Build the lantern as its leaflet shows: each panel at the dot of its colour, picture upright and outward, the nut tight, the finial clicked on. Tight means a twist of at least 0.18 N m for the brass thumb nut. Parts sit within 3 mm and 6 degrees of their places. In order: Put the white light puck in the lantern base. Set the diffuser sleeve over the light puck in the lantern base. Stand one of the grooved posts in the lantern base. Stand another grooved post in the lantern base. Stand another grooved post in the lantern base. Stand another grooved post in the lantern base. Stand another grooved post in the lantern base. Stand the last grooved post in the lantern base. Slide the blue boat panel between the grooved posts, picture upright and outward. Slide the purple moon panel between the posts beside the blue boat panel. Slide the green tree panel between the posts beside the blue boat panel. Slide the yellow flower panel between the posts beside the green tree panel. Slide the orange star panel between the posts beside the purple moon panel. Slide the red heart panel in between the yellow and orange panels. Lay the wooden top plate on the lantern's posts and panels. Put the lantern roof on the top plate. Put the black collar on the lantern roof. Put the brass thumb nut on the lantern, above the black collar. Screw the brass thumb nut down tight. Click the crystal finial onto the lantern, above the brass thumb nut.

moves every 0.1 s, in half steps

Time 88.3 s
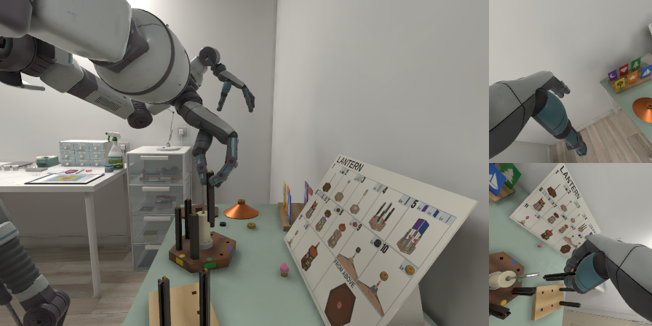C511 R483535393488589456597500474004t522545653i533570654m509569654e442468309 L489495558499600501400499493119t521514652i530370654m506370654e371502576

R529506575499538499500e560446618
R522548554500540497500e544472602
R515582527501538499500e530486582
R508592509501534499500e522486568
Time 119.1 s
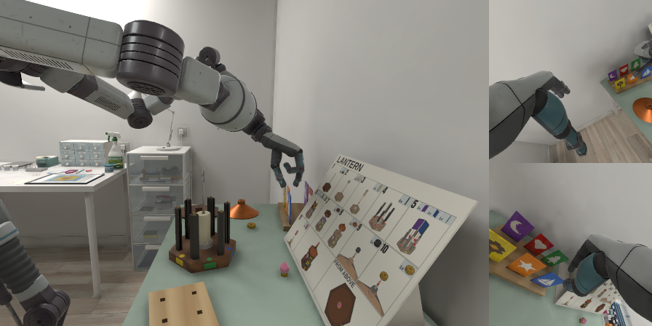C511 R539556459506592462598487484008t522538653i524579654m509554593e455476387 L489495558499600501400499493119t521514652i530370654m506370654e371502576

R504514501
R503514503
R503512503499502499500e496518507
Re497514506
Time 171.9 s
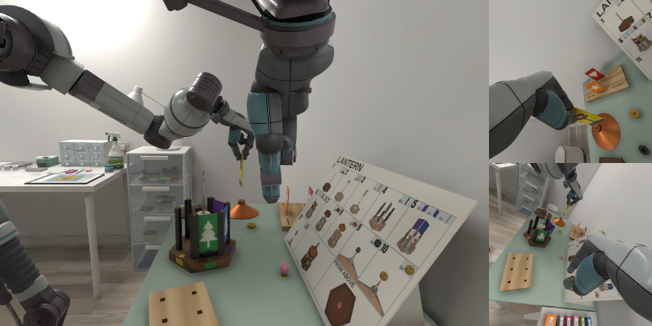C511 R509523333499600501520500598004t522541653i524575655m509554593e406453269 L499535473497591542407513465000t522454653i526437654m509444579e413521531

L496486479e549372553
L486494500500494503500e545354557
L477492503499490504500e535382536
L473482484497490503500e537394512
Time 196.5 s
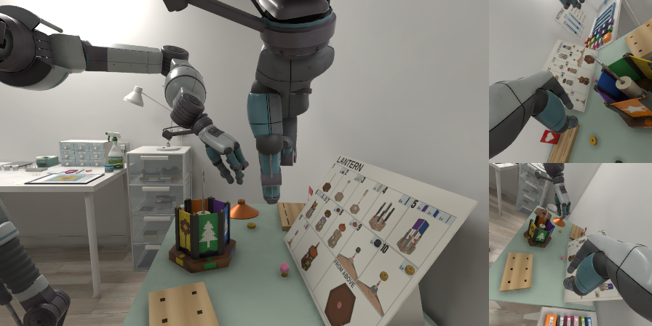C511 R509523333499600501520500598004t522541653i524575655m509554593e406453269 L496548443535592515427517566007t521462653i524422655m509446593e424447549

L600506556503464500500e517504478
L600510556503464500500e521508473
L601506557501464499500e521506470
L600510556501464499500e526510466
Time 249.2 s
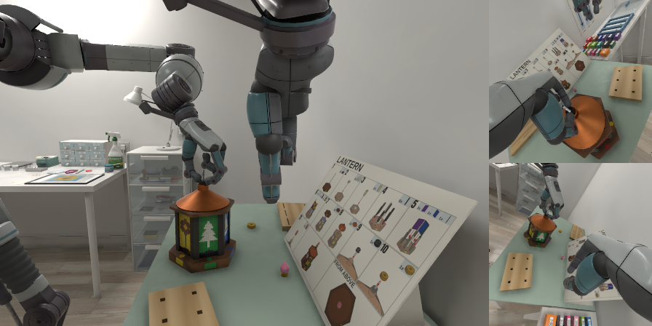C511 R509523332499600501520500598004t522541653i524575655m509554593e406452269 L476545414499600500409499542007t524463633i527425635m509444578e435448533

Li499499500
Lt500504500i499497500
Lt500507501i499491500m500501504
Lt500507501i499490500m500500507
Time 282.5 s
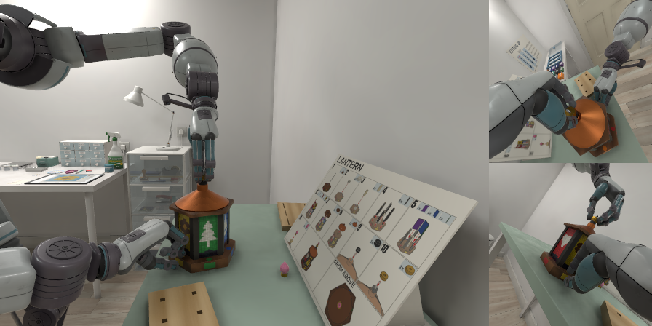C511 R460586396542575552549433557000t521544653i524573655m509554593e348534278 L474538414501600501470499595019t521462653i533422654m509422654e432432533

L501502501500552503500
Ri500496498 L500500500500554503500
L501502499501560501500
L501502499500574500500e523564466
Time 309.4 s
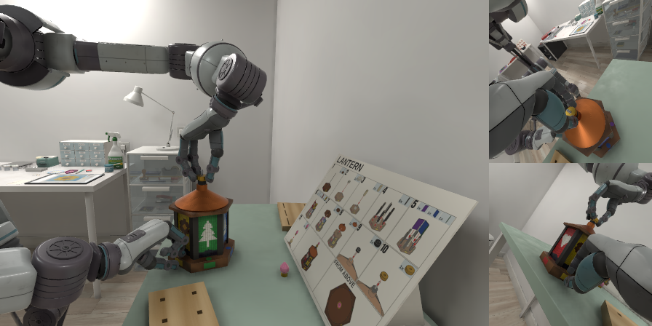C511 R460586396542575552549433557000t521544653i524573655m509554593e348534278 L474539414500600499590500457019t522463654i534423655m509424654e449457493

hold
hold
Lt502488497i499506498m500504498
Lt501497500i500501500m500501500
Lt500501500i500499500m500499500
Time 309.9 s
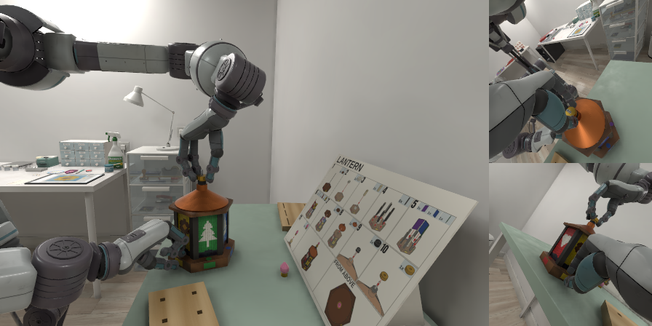C511 R460586396542575552549433557000t521544653i524573655m509554593e348534278 L474539414499600500590500456019t521463654i534423655m509424654e449456492

hold
Lt500500499i500499500m500499500
Lt501500500i500499500m500499500
Lt501503500i500496500m500496500
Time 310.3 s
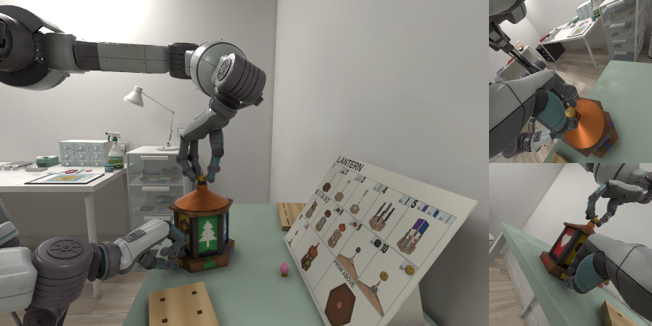C511 R460586396542575552549434557000t521544653i524573655m509554593e348534278 L475539414500600500590500457024t521465654i534421655m509421655e449456492

Lt501505500i500494500m500494500
Lt500503499i500496499m500494499
Ri500495500 Lt500500499m500498500
L500500500500488500500
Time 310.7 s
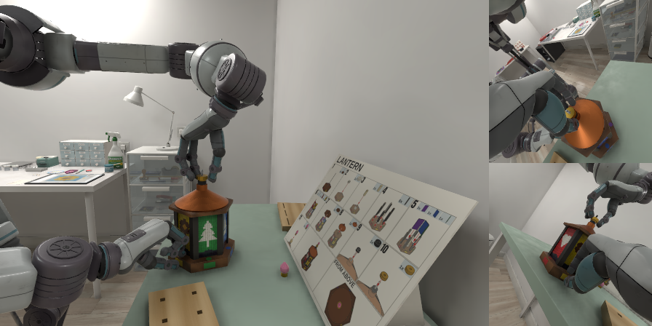C511 R460586396542575552549433557000t521544653i524572655m509554593e348534278 L475539414500600500590500457032t522468653i534417654m509416654e449456492

L500500500500450500500e494508531
L501500501500414500500
Ri501495498 L503498503497398500500e481512580
L500500503497396500500
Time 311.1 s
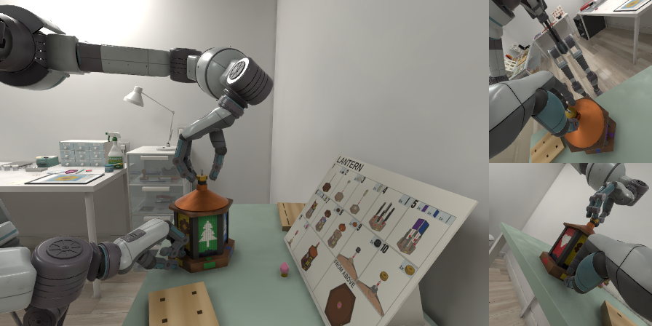C511 R460586396542575552549433557000t521544653i524572655m509554593e348534278 L475539415501600501599499516031t522468653i534417654m509416655e447458502

L499498501497396500500e469502600
L497502500496394501500e462498604
L500498500494394500500
Ri500496498 L501498501494396500500e454480599
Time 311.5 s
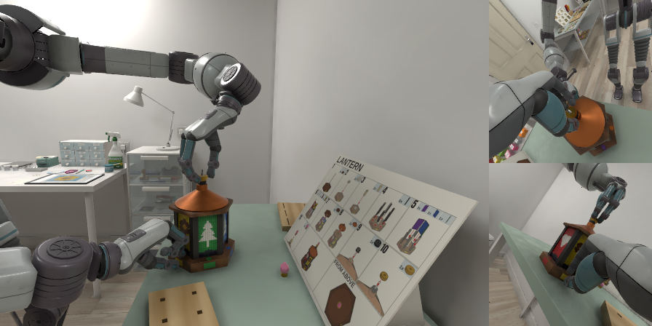C511 R461586396542575552549433557000t521544653i524572655m509554593e348534278 L474538414500600502561498579031t522468653i534417654m509416655e440457522

L499502501494402500500
L499498499496408499500e463446568
L496498499496424499500
Ri500496499 L499496499496438499500e480432522
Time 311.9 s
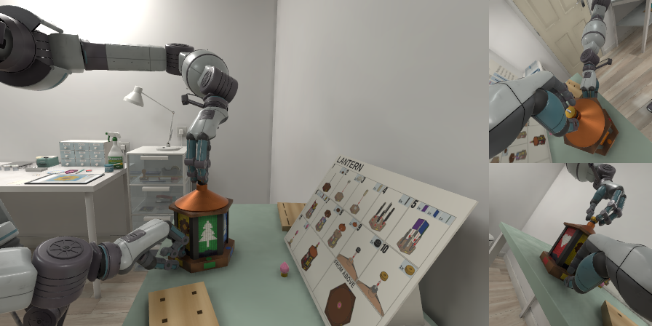C511 R460586396542575552549433557000t521544653i524573654m509554593e348534278 L474539415500600501504499600031t522468653i534417654m509416655e434447534

L499500499496446499500
L501500499497448497500e493406484
Ri500496500 L499502499499454499500
L499498499499460499500e497428475
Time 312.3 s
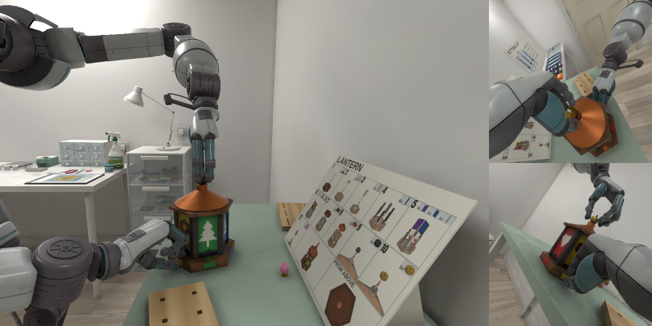C511 R460586396542575552549433557000t521544653i524573655m509554593e348534278 L474539414500600500469500595031t522468653i534417654m509416655e432430532

L497500500500462500500e497474491
Ri501495499 L499502501500464500500e496522518
L500500500499464499500e494558534
L501502501500456500500e495588538
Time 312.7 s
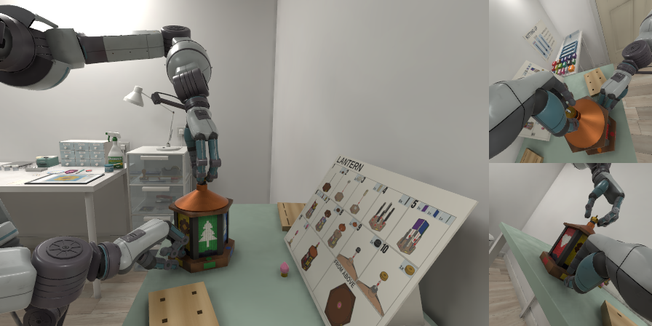C511 R460586396542575552549433557000t521544653i524572655m509554593e348534278 L474539414500600500445500583031t522468653i534417654m509416655e431431534

L501500499500440500500
Ri500496498 L501502499499430499500
L501498496500418497500
L500500497501406499500e532542452
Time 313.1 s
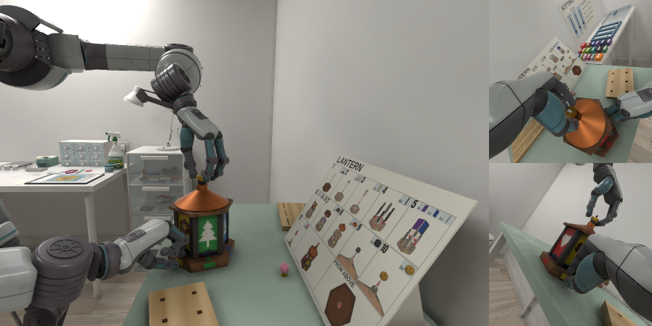C511 R460586396542575552549434557000t521544653i524573655m509554593e348534278 L474538414499600499410499543031t522468653i534417654m509416655e432447536

L500502497501398499500e543530427
L500502497501396499500
L499504496503396500500e550524397
L499502496504396501500e548510389
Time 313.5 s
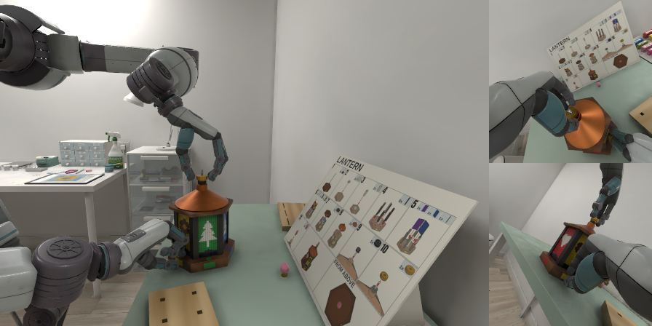C511 R460586396542575552549434557000t521544653i524573655m509554593e348534278 L474538414500600498402499478031t522468653i534417654m509416655e441454521

L499500496504396501500e542508389
L497502497504396501500e535478387
L499502499504396501500e529470393
Ri500495499 L501498499504396501500e521458401
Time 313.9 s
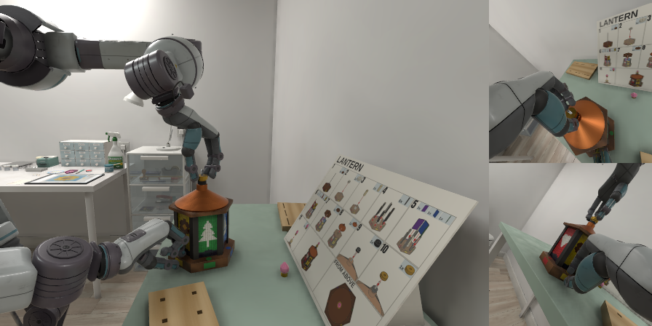C511 R461586396542575551549433557000t521544653i524572655m509554593e348534278 L474538414501600498444499417031t522468653i534417654m509416655e447451500

L499504499504422504500e512464427
L500498497503462503500
hold
Li500499500
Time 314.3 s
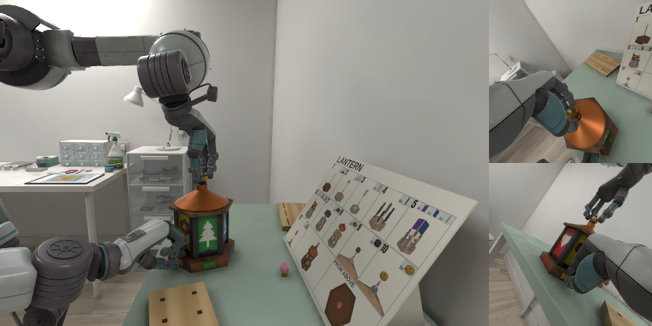C511 R460586396542575552549433557000t521544653i524573655m509554593e348534278 L474538414501600500476500403031t522468653i534417654m509416655e449447491

Lt500497501i500503501m500504500
Lt500496501m500505500
L500500500501500501500t500495500i500505500m500505500
L500500500t500494500i500507500m500505500
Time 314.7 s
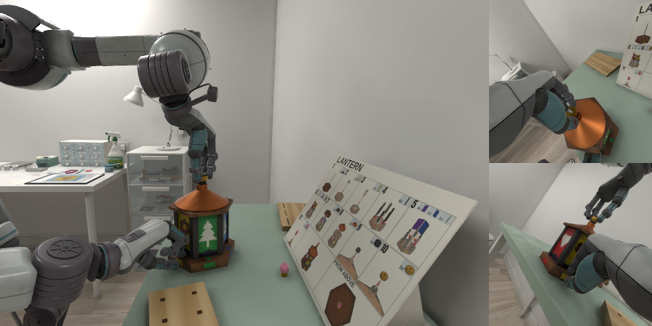C511 R460586396542575552549433557000t521544653i524573655m509554593e348534278 L474538414500600500476500403023t522464654i534420655m509421655e449447491

Lt499499500i500507500m500505500
Lt499498499i500502499m500501499
Lt501488497i499506498m500504498
Lt502478493i498510496m500508496
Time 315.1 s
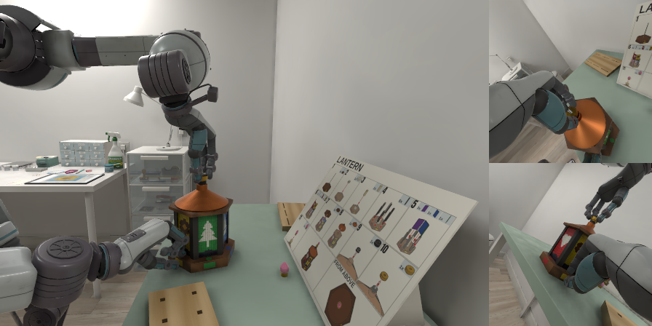C511 R460586396542575552549434557000t521544653i524572655m509554593e348534278 L474538414500600500476500403021t522464654i534422655m509423654e449447491

Lt503472490i497514495m500511495
Lt503474491
L501500501500526500500m499511495
L501500501500566500500e491464531
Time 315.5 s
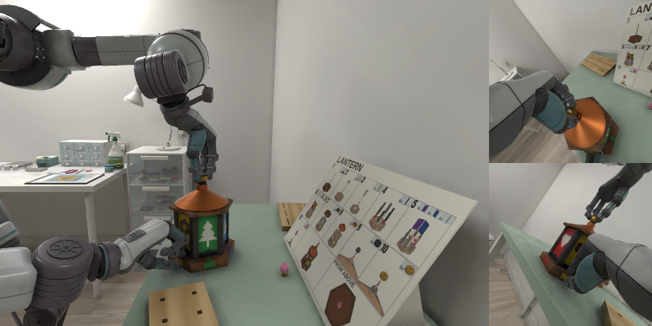C511 R460586396542575552549433557000t521544653i524573655m509554593e348534278 L474539414500600500464500407018t522461653i534422655m508424654e449446491

L501500501500594500500
L501500501500602500500e481450563
L501500501500602500500
L501500501499602499500e470462586
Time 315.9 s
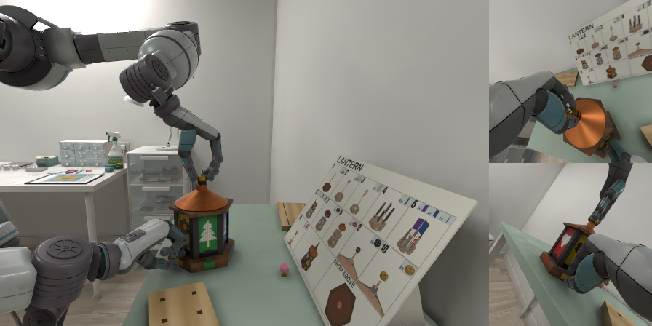C511 R460586396542575552549434557000t521544653i524573655m509554593e348534278 L474539414500600501411501455018t522461653i534422655m508424654e445437503

L501500501497604500500e462466596
L500500500499604501500
L500500500499604501500e457480593
L500500500497604500500e457474579
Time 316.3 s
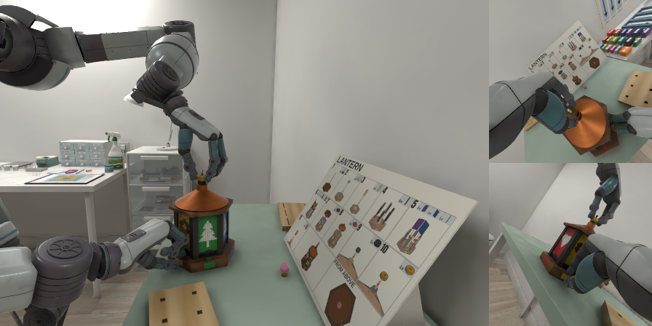C511 R461586396542575552549434557000t521544653i524572655m509554593e348534278 L474539415500600502404500528017t522461653i534422655m508424654e438431521

L500500500496600501500
L499500499497592503500e473448524
L499500499497578503500t501476492i498516495m500510496
L500500497497552503500
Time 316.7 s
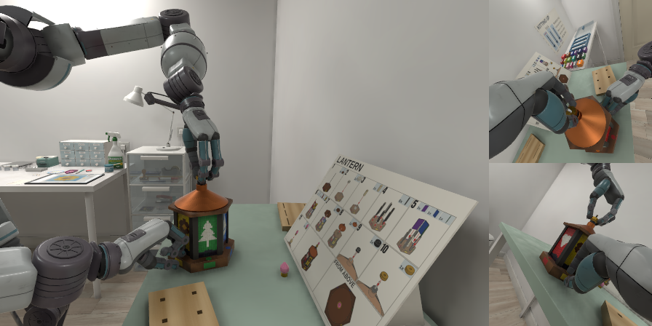C511 R460586396542575552549433557000t521544653i524572655m509554593e348534278 L474539415501600501438500578017t523461653i534422655m508424654e432420526

L500500497497526503500
L499500499499514501500
L499502499499514501500
Ri500496499 L499502499499514501500
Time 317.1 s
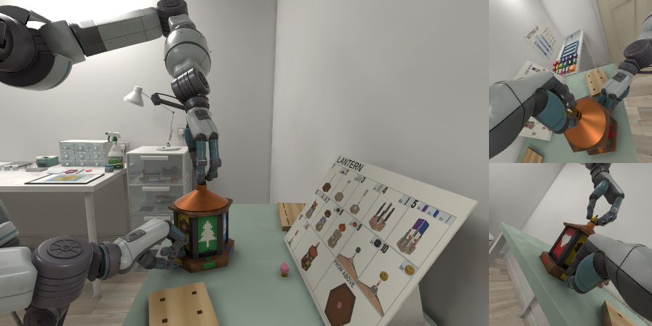C511 R460586396542575552549434557000t521544653i524572655m509554593e348534278 L474539415501600500448501585017t522461653i535422655m508424654e432413521

L497502497501514501500
L497502497501514501500
Ri500497500 L499502496500514500500e500460452
L500506486499512499500e508540523
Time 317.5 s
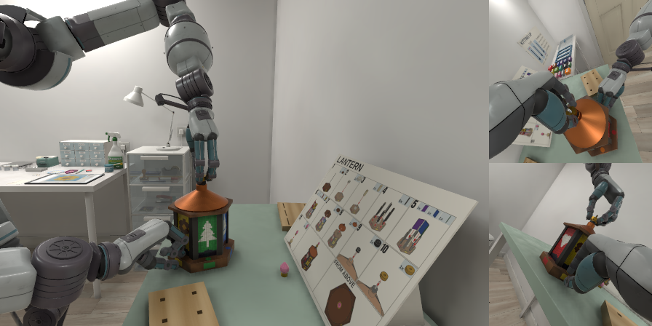C511 R460586396542575552549433557000t521544653i524572655m509554593e348534278 L474539414501600500457501590017t522461653i534423655m508425654e432405513

L500504486500512500500e509608584
L501504507500516503500e497658623
L501506513500528503500e493648599
Ri501496498 L499506507500538503500e494620562
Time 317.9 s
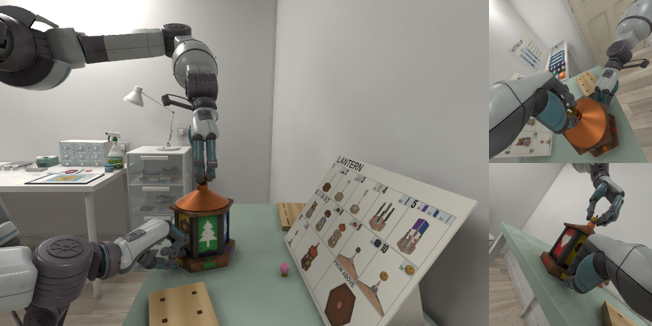C511 R461586396542575551549434557000t521544653i524572656m509554593e348534278 L475539415501600500471500596017t522461653i534423655m508425654e432430532

L494504497500542503500e498606535
L494504497501546501500e498616527
L497506500500558503500e504622510
L497508503500568503500
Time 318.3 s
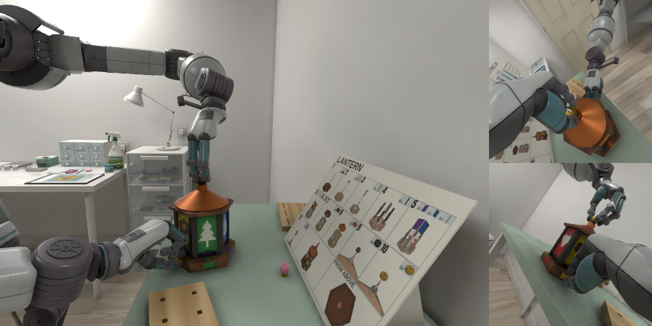C511 R460586396542575552549434557000t521544653i524573655m509554593e348534278 L475539414501600500508500600017t523461653i534422655m508425653e432452538

Ri500496499 L499508501500574503500
L497506500503576503500
L496506501503578503500e533532437
L497506503503578503500t498475492m501509497
